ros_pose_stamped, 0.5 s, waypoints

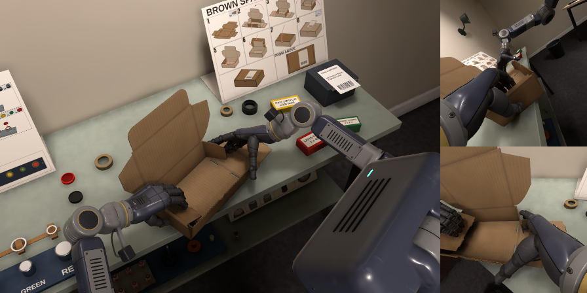R 572 -112 844, -27 69 -67, 96 24 -13, 96, tips 19 -29 116, 26 138 103, 4 143 112, -10 109 120, -28 104 102. L 511 93 847, 6 -46 -88, -11 88 -47, 41, tips 16 -21 124, 21 -78 125, 4 -76 126, -12 -75 121, -27 -74 109. Base. Camera -47 258 1758, 57 -31 -76, -50 -87 -2
right_pose: {position: {x: 0.5719, y: -0.1120, z: 0.8441}, orientation: {x: -0.582, y: -0.705, z: -0.199, w: 0.354}}
right_gripper: {position: 0.0960}
right_thumb: {thumb_x: 0.0189, thumb_y: -0.0285, thumb_z: 0.1159}
right_index: {index_x: 0.0259, index_y: 0.1383, index_z: 0.1031}
right_middle: {middle_x: 0.0044, middle_y: 0.1426, middle_z: 0.1120}
right_ring: {ring_x: -0.0098, ring_y: 0.1093, ring_z: 0.1204}
right_little: {little_x: -0.0282, little_y: 0.1042, little_z: 0.1023}
left_pose: {position: {x: 0.5115, y: 0.0927, z: 0.8467}, orientation: {x: -0.063, y: 0.969, z: -0.240, w: 0.015}}
left_gripper: {position: 0.0407}
left_thumb: {thumb_x: 0.0161, thumb_y: -0.0212, thumb_z: 0.1245}
left_index: {index_x: 0.0210, index_y: -0.0778, index_z: 0.1250}
left_middle: {middle_x: 0.0041, middle_y: -0.0759, middle_z: 0.1256}
left_ring: {ring_x: -0.0124, ring_y: -0.0748, ring_z: 0.1215}
left_little: {little_x: -0.0273, little_y: -0.0736, little_z: 0.1093}
base: {forward: 0.0000, left: 0.0000, turn_left: 0.000}

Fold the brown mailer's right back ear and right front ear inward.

right_pose: {position: {x: 0.5721, y: -0.1122, z: 0.8321}, orientation: {x: -0.579, y: -0.707, z: -0.198, w: 0.355}}
right_thumb: {thumb_x: 0.0197, thumb_y: -0.0297, thumb_z: 0.1152}
right_index: {index_x: 0.0258, index_y: 0.1376, index_z: 0.1035}
right_middle: {middle_x: 0.0046, middle_y: 0.1427, middle_z: 0.1120}
right_ring: {ring_x: -0.0096, ring_y: 0.1089, ring_z: 0.1205}
right_little: {little_x: -0.0283, little_y: 0.1041, little_z: 0.1023}
left_pose: {position: {x: 0.5121, y: 0.0926, z: 0.8462}, orientation: {x: -0.064, y: 0.969, z: -0.240, w: 0.016}}
left_gripper: {position: 0.0382}
left_thumb: {thumb_x: 0.0153, thumb_y: -0.0234, thumb_z: 0.1242}
left_index: {index_x: 0.0210, index_y: -0.0765, index_z: 0.1250}
left_middle: {middle_x: 0.0041, middle_y: -0.0755, middle_z: 0.1256}
left_ring: {ring_x: -0.0124, ring_y: -0.0746, ring_z: 0.1215}
left_little: {little_x: -0.0273, little_y: -0.0740, little_z: 0.1093}
base: {forward: -0.0001, left: 0.0000, turn_left: 0.000}
